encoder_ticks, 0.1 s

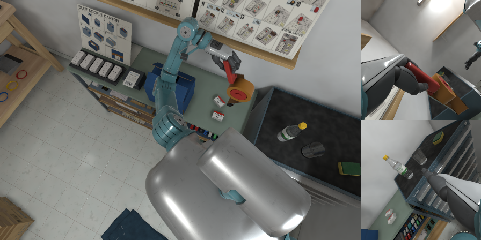R joints -45 27 -5 119 96 -14 15, 251 -171 1050, 34 92 -21, 84 -39 -36, 29, tips 56 104 74, 26 143 96, 5 154 102. L joints 32 44 21 112 109 -97 -27, 367 286 1413, 21 -50 -84, -30 78 -54, 16, tips 13 -30 124, 19 -61 125, 4 -61 126. Torso joints 549. Base. Camera -68 73 2072, 22 26 -94, 75 -66 -1
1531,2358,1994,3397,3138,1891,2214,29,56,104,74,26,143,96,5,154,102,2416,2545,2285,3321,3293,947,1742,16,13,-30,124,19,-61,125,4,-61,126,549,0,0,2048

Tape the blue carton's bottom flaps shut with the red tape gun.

1531,2358,1994,3397,3139,1890,2213,29,56,104,74,26,143,96,4,153,102,2415,2543,2288,3321,3295,949,1741,1,17,-58,114,20,-41,117,5,-50,121,549,-18,58,2052
